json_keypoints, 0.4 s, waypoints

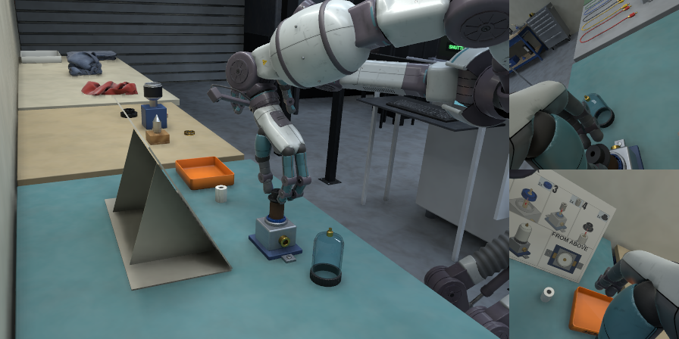R 749 -146 1030, 0 0 -100, 100 0 0, 119, tips 21 -14 152, 30 130 154, 6 130 155. L 775 186 933, 0 0 -100, 55 -83 0, 32, tips 21 -32 153, 34 -83 155, 9 -84 155. Camera 966 1044 1293, -15 -93 -34, -99 15 4
{"right": {"points": [748.9, -146.0, 1150.5, 679.3, -145.9, 1030.6, 818.3, -145.9, 1030.4], "thumb": [21.3, -13.6, 151.9], "index": [30.0, 129.6, 153.6], "middle": [5.7, 130.3, 154.5]}, "left": {"points": [775.1, 186.2, 1053.1, 789.3, 164.7, 933.1, 760.8, 207.8, 933.2], "thumb": [21.4, -31.5, 153.4], "index": [33.7, -83.3, 154.7], "middle": [9.3, -83.9, 154.5]}}

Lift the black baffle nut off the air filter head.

{"right": {"points": [748.3, -145.7, 1150.9, 678.7, -145.7, 1031.0, 817.7, -145.7, 1030.9], "index": [30.0, 129.5, 153.6], "middle": [5.7, 130.2, 154.5]}, "left": {"points": [774.1, 184.8, 1054.1, 767.2, 159.7, 934.2, 781.1, 209.3, 934.1], "thumb": [21.6, -31.7, 153.5], "index": [33.6, -83.2, 154.8], "middle": [9.3, -84.1, 154.6]}}
